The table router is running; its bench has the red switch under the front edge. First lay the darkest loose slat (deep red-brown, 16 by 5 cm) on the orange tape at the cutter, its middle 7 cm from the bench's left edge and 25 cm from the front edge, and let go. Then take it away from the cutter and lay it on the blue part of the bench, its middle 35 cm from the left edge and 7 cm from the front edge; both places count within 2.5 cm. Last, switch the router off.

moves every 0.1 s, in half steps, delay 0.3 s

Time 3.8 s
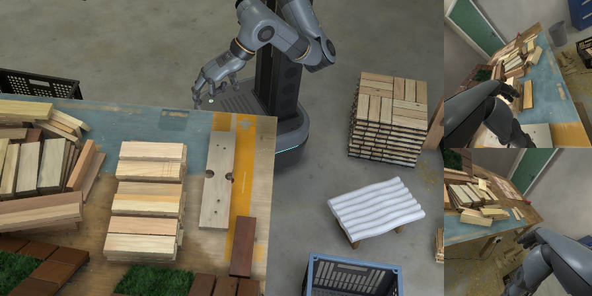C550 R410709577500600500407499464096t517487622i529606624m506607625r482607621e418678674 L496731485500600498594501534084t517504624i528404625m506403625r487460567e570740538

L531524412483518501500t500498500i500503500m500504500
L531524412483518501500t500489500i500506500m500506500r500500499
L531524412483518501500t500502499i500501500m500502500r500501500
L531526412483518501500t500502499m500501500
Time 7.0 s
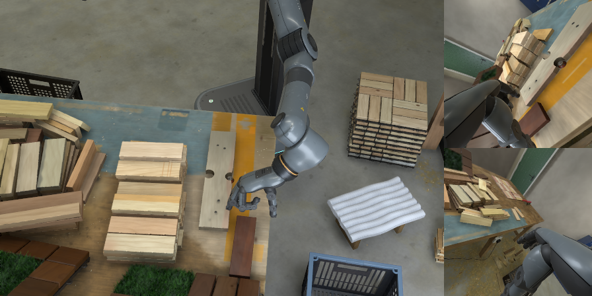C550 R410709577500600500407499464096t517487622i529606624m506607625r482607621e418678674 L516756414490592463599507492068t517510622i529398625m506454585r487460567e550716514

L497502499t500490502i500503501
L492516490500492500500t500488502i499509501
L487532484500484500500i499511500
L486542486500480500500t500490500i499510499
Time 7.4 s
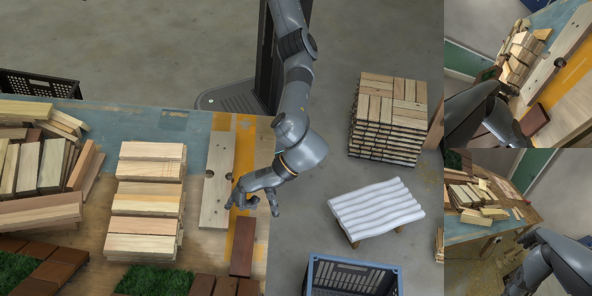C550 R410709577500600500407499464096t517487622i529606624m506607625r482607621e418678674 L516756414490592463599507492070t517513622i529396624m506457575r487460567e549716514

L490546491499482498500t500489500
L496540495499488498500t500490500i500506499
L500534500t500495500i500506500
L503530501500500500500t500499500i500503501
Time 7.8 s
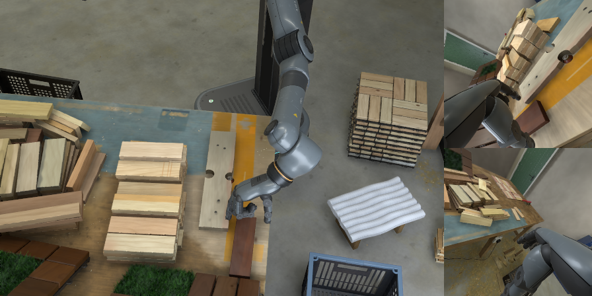C550 R410709577500600500407499464096t517487622i529606624m506607625r482607621e418678674 L514763411495593463600507504049t517499624i528410625m506457575r487460567e547720514

L504536500t500493500i499510501m500500499r500500498
L504536500t501481498i498522499m500500497r500500497
Lt502469495i497534495r500500497
Lt502469493i497538492m500500497r500500497
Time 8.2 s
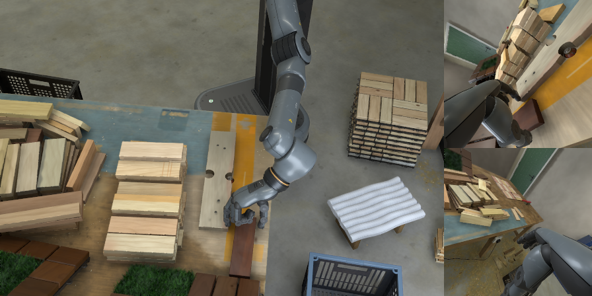C550 R410709578499600499407499464096t517487622i529606624m506607625r482607621e418678674 L513766410494592461599509507042t517492624i527411625m506457575r487460567e545720514

L511536500t502476493i497538490m500500497r500500497
L515532500t502481493i498530489m500500497r500500497
Lt501487495i498518494m500500497r500500497
Lt502488496m500500497r500500497
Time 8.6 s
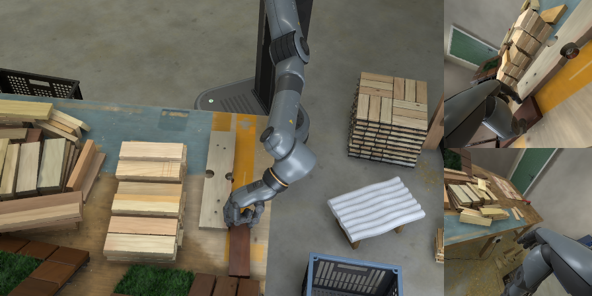C550 R410709578500600499407499464096t517487622i529606624m506607625r482607621e418678674 L512767410493592461599511507000t519461619i525436622m506457571r487460563e545720514

L509520501500500496500t502486494i499516494m500500497
L510506503497500497500t503485493i499517492m500500497r500499497
L510486509493500499500t503483492i498519491m500500497
L508468520487500501500t504482492m500499498
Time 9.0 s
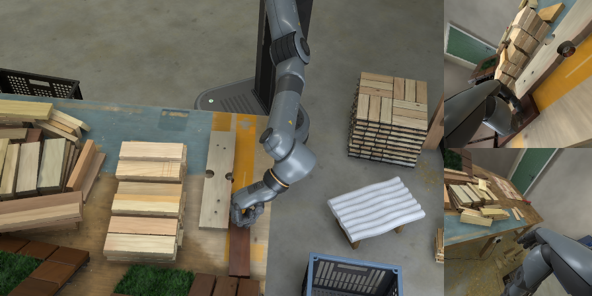C550 R410709578500600499407499464096t517487622i529606624m506607625r482607621e418678673 L513768410495592461599509507000t517456618i524447619m506456568r487460559e546721515

L504458531486500502500i498519490m500499498r500499499
L502472525491500499500t501506505i501493505m500500510r500501510
L497490510496502500500t501505505
L496502500i500495504
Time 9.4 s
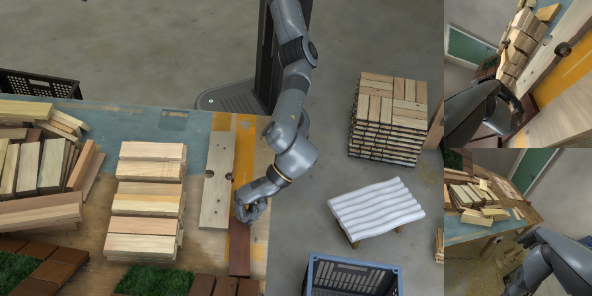C550 R411709577500600500407500463096t517487622i529606624m506607625r482607621e418678673 L515763413495589455599509507000t516455619i524448620m506456564r487459557e556729522

Lt500499501i500502501
Li499505500m500500501
Li499507500
L507498501t501490496i499511495m500500499r500500499
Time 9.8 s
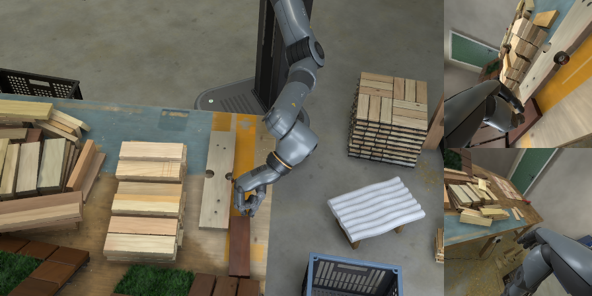C550 R410709577500600500407499464096t517487622i529606624m506607625r482607621e418678674 L514761415495588452599509506000t517460624i524442625m506456574r487460567e557730523

L509498501t503476490i498523488m500500497r500500497
Lt505471486i498527484
Lt504481492i499518491m500500497r500500497
Lt504491497i499509496m500500497r500500497
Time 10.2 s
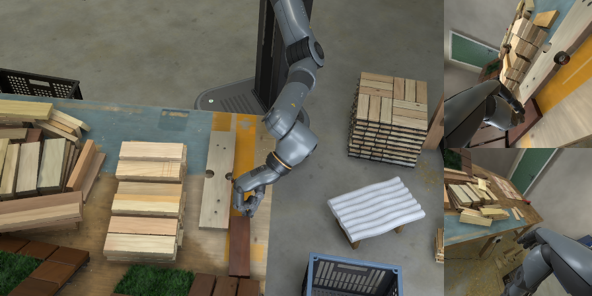C550 R410709577500600500407499464096t517487622i529606624m506607625r482607621e418678674 L515761415495588452599509506000t516457623i524449624m506456574r487460567e558730523

L500500500t504503501i501496502m500500497r500500497
L500500500t503505501i501494502m500500498
Lt500515503i501485504m500501500r500500501
Lt498531503i503469504m500500502r500500504
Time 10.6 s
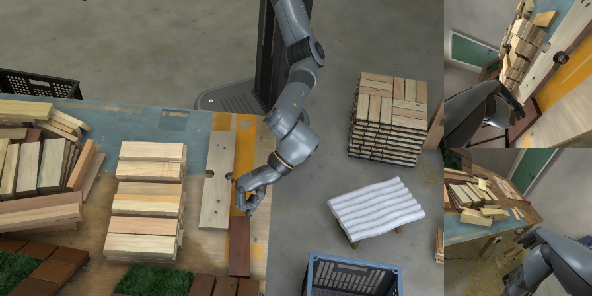C550 R410709577500600500407499464096t517487622i529606624m506607625r482607621e418678674 L515761416495588452599509506000t512451621i523454622m506456571r487459563e558730523

Lt502540502i503466503m500500505r500500505
Lt503533500i503471500m500500505r500500504
Lt504519499
Li501493498
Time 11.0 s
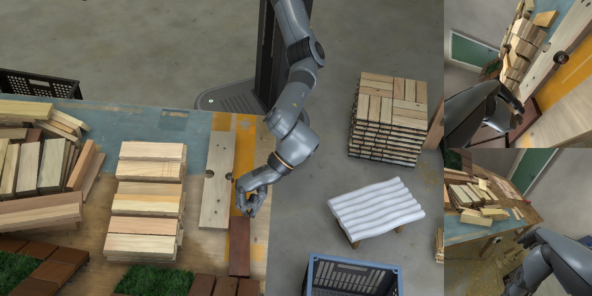C550 R410709577500600500407499464096t517487622i529606624m506607625r482607621e418678674 L515761415495588452599509506010t512471624i525432627m506456571r487460564e558730523

Lt501502500
Lt501500500i500500499
hold
Lt501499500i500501500
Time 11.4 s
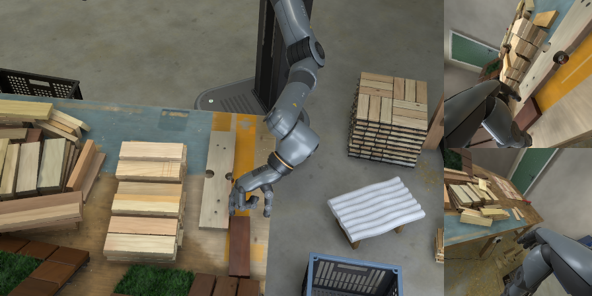C550 R410709577500600500407499464096t517487622i529606624m506607625r482607621e418678673 L515761415495588452599509506046t515496623i527411626m506456575r487460567e558730523

hold
hold
hold
hold
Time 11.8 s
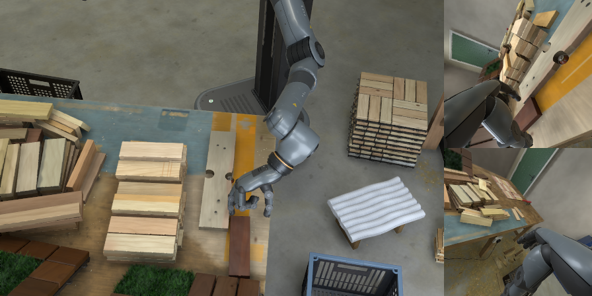C550 R410709577500600500407499464096t517487622i529606624m506607625r482607621e418678673 L515761415495588452599509506045t516496623i527412625m506456575r487460567e558730523

L497500499
L496502500
hold
hold
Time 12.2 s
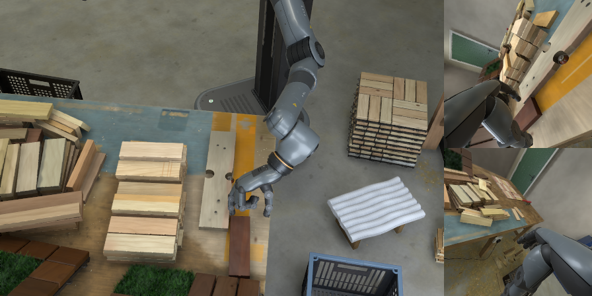C550 R410709577500600500407499464096t517487622i529606624m506607625r482607621e418678674 L515761415495588452599509506045t516496623i527412625m506456575r487460567e558730523

hold
hold
hold
hold
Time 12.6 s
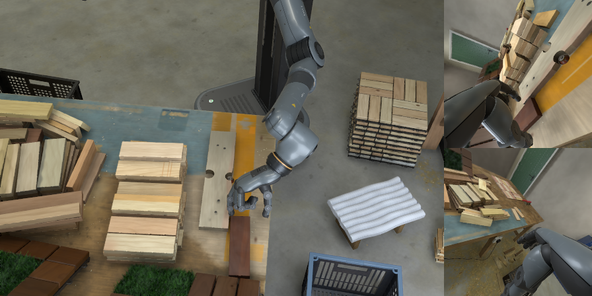C550 R410709577500600500407499464096t517487622i529606624m506607625r482607621e418678674 L514761415495588452599509506045t516496623i527412625m506456575r487460567e557730523

hold
L487500479504490500500t500499500i500501500
L477502460506480500500t500495500i499505500
L471502451508474499500
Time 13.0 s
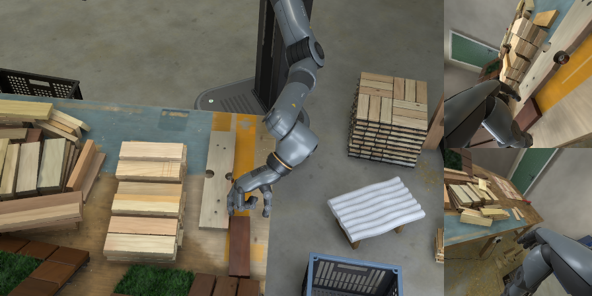C550 R410709577500600500407499464096t517487622i529606624m506607625r482607621e418678674 L514761415495588452599509506045t516496623i527412625m506456575r487460567e557730523

L472506453508472499500i500504500m500500499
L479522465504480500500t501486500i499513499m500500497r500500497
L489540479502490499500t501500500i500502500m500499500r500501500
L495544489t500501500i500498500m500500501r500500501
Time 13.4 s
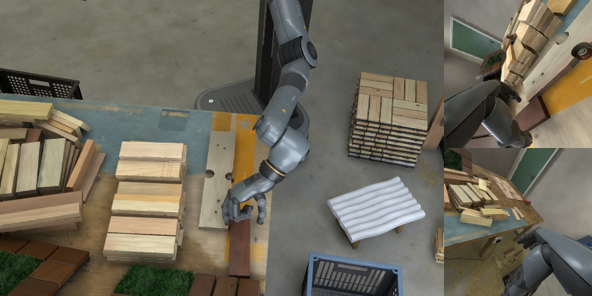C550 R410709577500600500407499464096t517487622i529606624m506607625r482607621e418678674 L510762407502590457597508522039t517492623i527416625m506456575r487460567e546724516

L500532496500498500500
R500500500 L513528499t500504500
L521520498
L525506503t501501500
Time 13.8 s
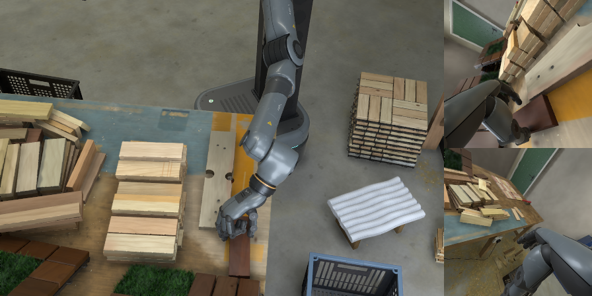C550 R410709578499600499407499464096t517487622i529606624m506607625r482607621e418678674 L508768403505591458595508529034t515489623i527419625m506456575r487460567e540721514

L525506514
L515506522t502502501
L507504527t502502501
L504504531t503502501
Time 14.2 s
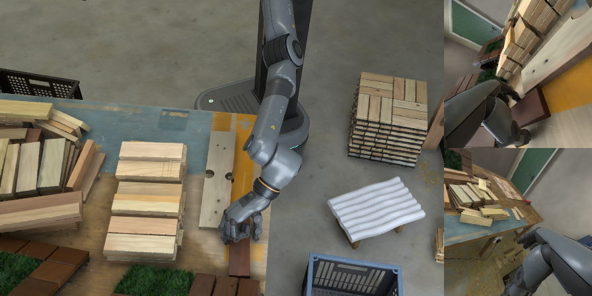C550 R410709578500600500407499464096t517487622i529606624m506607625r482607621e418678674 L512770403506591459595508529036t516489623i527417625m506456575r487460567e543723515

L503504529
L501504519
hold
L498508505502500499500t500498499
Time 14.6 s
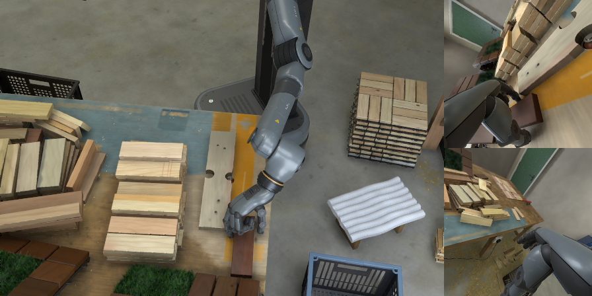C550 R410709577500600500407499464096t517487622i529606624m506607625r482607621e418678674 L513770409505591458595508529038t516491624i527417625m506456575r487460567e551729520

hold
hold
L497508503t499496500
Lt499495500
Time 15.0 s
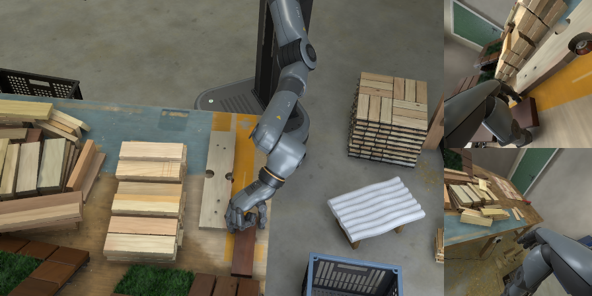C550 R410709578499600500407499464096t517487622i529606624m506607625r482607621e418678674 L514770410505591459595508530037t517491624i527419625m506456575r487460567e551730521

Lt500495500
hold
Lt501495500i500507500r500500499
L499508503t501482498i498520497m500500497r500500497
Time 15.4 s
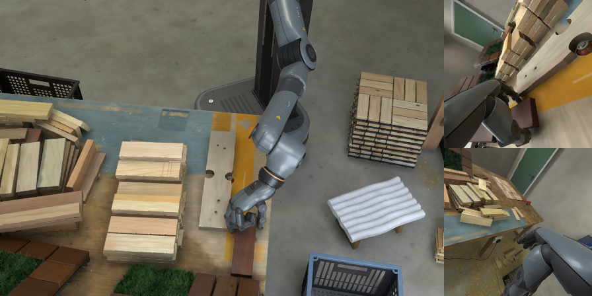C550 R410709578499600500407499464096t517487622i529606624m506607625r482607621e418678674 L513770410505591459595509530032t516487623i527419625m506456575r487460567e551730521

Lt502469493i497532492
Lt503466491i497533490m500500497r500500497
L499504503t505463489i497534488m500500497r500500497
L500488506497500497500i497534488m500500497r500500497
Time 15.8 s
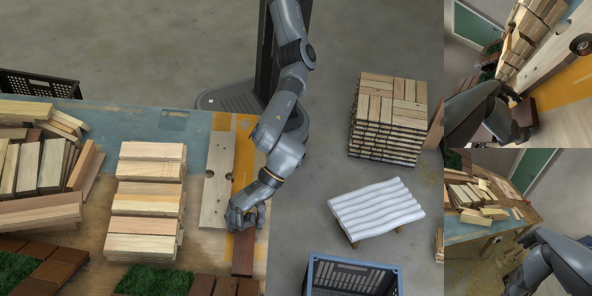C550 R410709578500600500407499464096t517487622i529606624m506607625r482607621e418678674 L513770410505591459595509530029t516485624i526423625m506456574r487460565e551730521

L500468511490502497500m500500497r500500497
L505454522487502499500i497535488m500500497r500500497
L507452532485500500500
L507472523489498500500t508465490m500500497r500499497
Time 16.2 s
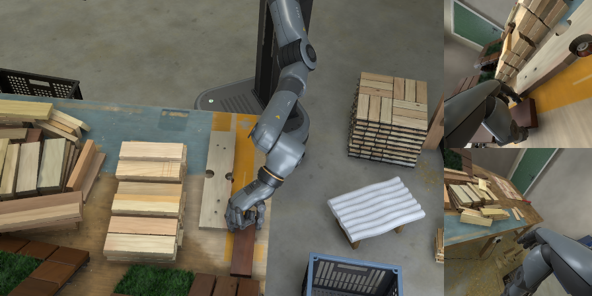C550 R410709577500600500407500464096t517487622i529606624m506607625r482607621e418678674 L513769411505590457595508530027t514483623i526423625m506456570r487460562e554732523

L503490507
Lm500500497r500499498
L497500499
hold
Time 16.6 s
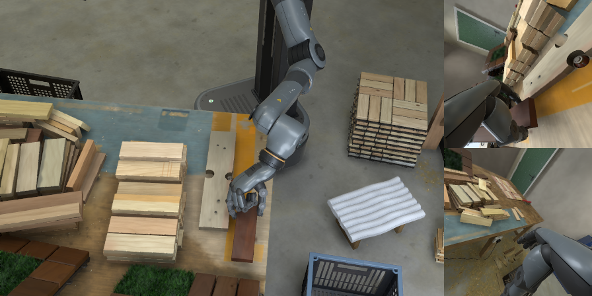C550 R411709578500600500407499464096t517487622i529606624m506607625r482607621e418678674 L514761416506586449595511529027t514483623i526423625m506456566r487459559e560735528

Lm500499499r500499499
hold
hold
hold
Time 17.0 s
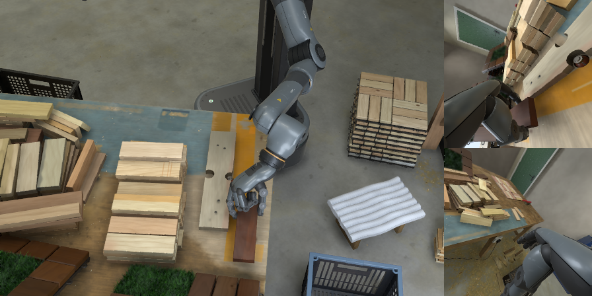C550 R410709577500600500407499464096t517487622i529606624m506607625r482607621e418678674 L514761415506586450595511529027t515483623i526423625m506456564r487458557e560735528

hold
L501498502
hold
hold
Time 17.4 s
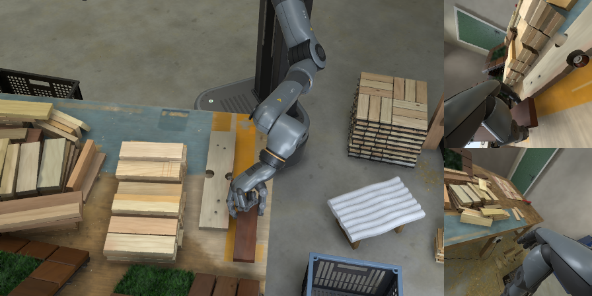C550 R410709577500600500407499464096t517487622i529606624m506607625r482607621e418678674 L514761415506586450595511529028t515483623i526423625m506455564r486457556e560735528

hold
hold
L508494529500502500500
L518488560500504500500t508464490
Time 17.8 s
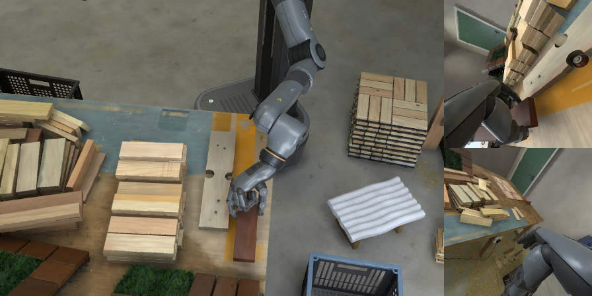C550 R410709577500600500407499464096t517487622i529606624m506607625r482607621e418678674 L514761415505586450595511529028t515483623i526423625m506455564r486457556e560735528

L527486582500506500500
L528484594498510501500
L524488600500510500500
L517496599500510500500
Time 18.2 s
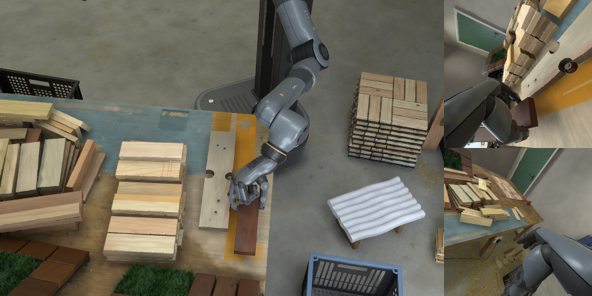C550 R410709577500600500407500464096t517487622i529606624m506607625r482607621e418678674 L516760424504586449596511527028t515483623i526423625m506455564r486457556e568739536

L506508599500508500500
L497522594
L493542572503502501500
L495556545
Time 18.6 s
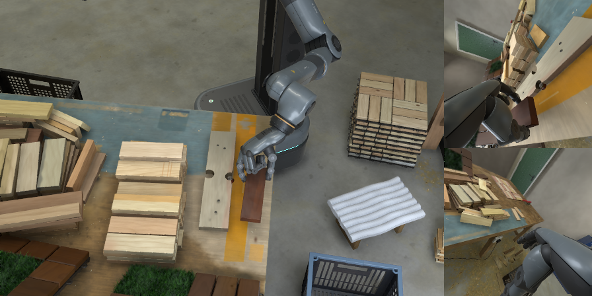C550 R410709577500600500407500464096t517487622i529606624m506607625r482607621e418678674 L520758446501586448597511519028t517484624i526423625m506455564r486457556e578744553

L496552523
L499538509
L499518503
L500506500
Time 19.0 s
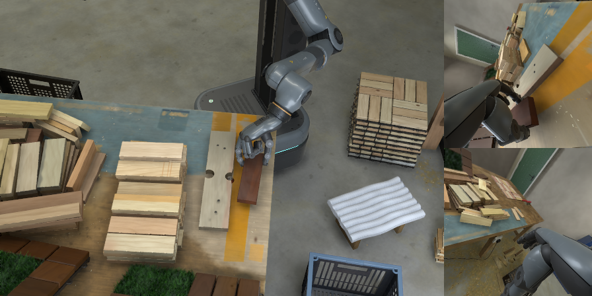C550 R410709577500600500407499464096t517487622i529606624m506607625r482607621e418678674 L519768459500586449598511518028t517484624i526423625m506455564r486457556e580748564

Le494504500
hold
hold
Lt506468492i497532490
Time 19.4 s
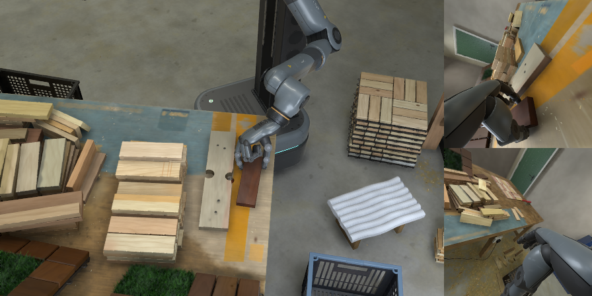C550 R410709578500600500407499464096t517487622i529606624m506607625r482607621e418678674 L519771460499586449598511518028t516483623i526423625m506455564r486457556e579749565

Lt503485498i499515498
Lt500501500i500499500
hold
Lt500501500i500498500
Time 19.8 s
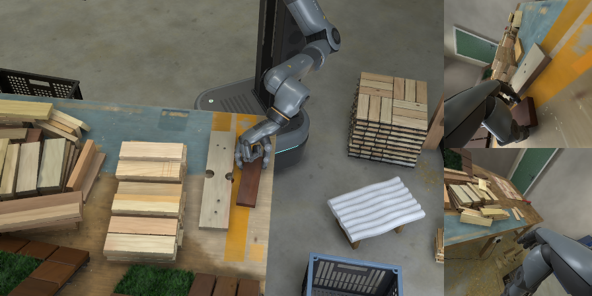C550 R410709578500600500407499464096t517487622i529606624m506607625r482607621e418678674 L519771460499586449598511518028t516484623i526423625m506455564r486457556e579749565

Lt501502500i500499500
Lt501504500i500497500
Lt502509500i501493500m500501505r500501504
Lt503509500m500502507r500502506
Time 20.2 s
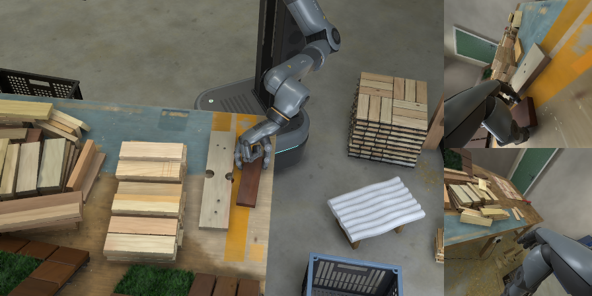C550 R410709578500600500407499464096t517487622i529606624m506607625r482607621e418678674 L519771460499586449598511518031t515485623i527420625m506455564r486457556e579749565

Li500498500m500502508r500502507
Lt504506500i500502500m500500506r500501506
L504492500508506499500m500499504r500500504
L504474500516514498500m500499503r500500503
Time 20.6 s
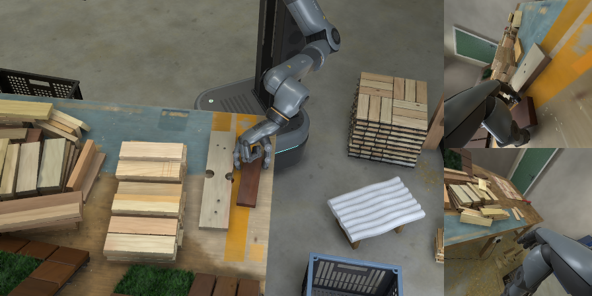C550 R410709578500600500407499464096t517487622i529606624m506607625r482607621e418678674 L519771460500586449598511518038t515490623i527414625m506457569r487459561e578749565

L502462499521518498500t501499501
L500462500523522499500t499496501
L500460500525522498500t498496500
L500458500523520497500
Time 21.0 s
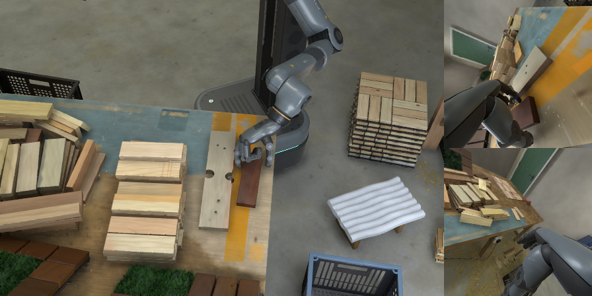C550 R410709577500600500407499464096t517487622i529606624m506607625r482607621e418678674 L519768460498590456599508512042t518495623i527416625m506456574r487460566e581744558

L500470500514514498500
R500500500 L500488500506506500500
hold
hold
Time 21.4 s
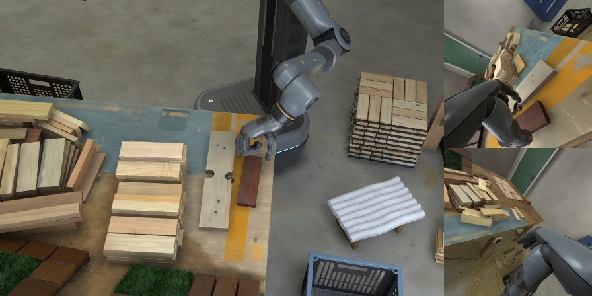C550 R410709577500600500407499464096t517487622i529606624m506607625r482607621e418678674 L519759461494596472600506498038t517491624i527416625m506456575r487460567e582737547

hold
hold
hold
hold
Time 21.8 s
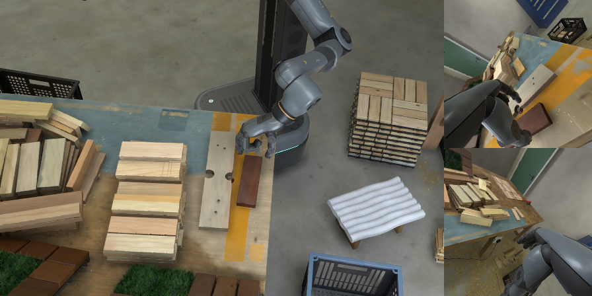C550 R410709577500600500407499464096t517487622i529606624m506607625r482607621e418678674 L519759461494596474600506496038t517491623i527416625m506456575r487460567e582737547

hold
L498518501500496500500
L496538500500490500500
L497546499500490500500
